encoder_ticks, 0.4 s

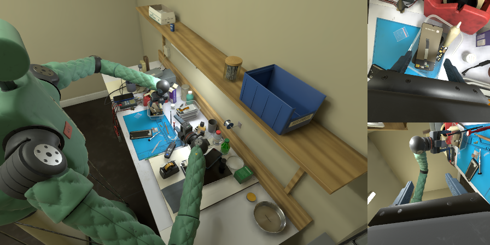R joints 36 38 -54 108 -47 46 11, 641 42 246, -16 99 0, 0 0 -100, 81. L joints 52 59 -70 110 -121 107 137, 649 418 103, -15 38 -91, 99 1 -16, 81. Torso joints 758. Camera 319 -713 1043, 32 65 -70, 90 -43 1
2459,2477,1435,3281,1509,2570,2178,81,2636,2718,1254,3302,669,3263,3609,81,758

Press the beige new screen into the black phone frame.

2459,2477,1436,3281,1509,2570,2177,81,2599,2714,1239,3291,630,3216,3617,78,758
